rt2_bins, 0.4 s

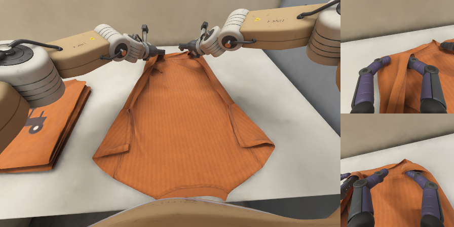R 716 -155 850, 82 17 -55, -2 -94 -33, 39, tips 0 -28 146, 0 27 146. L 725 1 846, 79 -33 -51, -33 -94 10, 29, tips 0 24 146, 0 -23 147. Base. Head -6 54. Camera 118 -8 1185, 57 -6 -82, -10 -99 0

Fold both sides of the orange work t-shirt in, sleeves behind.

0 120 124 139 128 128 128 176 128 128 128 128 128 128 132 130 138 128 127 128 194 128 128 128 128 128 128 128 128 128 128 128
